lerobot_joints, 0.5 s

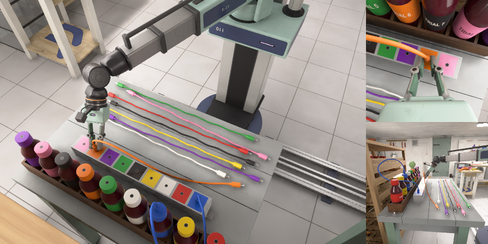R joints 22 84 123 106 26 -58 -49, 812 -210 882, 55 18 -82, 32 -95 0, 15. Torso joints 649. Base. Camera 1108 287 1666, -52 -29 -80, -48 88 -1
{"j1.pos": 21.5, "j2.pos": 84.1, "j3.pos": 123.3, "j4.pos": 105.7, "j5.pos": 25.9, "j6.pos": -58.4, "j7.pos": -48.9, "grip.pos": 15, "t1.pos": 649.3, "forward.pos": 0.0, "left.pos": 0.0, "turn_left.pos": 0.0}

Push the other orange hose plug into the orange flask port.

{"j1.pos": 22.0, "j2.pos": 84.5, "j3.pos": 119.7, "j4.pos": 102.1, "j5.pos": 26.0, "j6.pos": -58.9, "j7.pos": -49.2, "grip.pos": 28, "t1.pos": 649.3, "forward.pos": 0.0, "left.pos": 0.1, "turn_left.pos": 0.0}
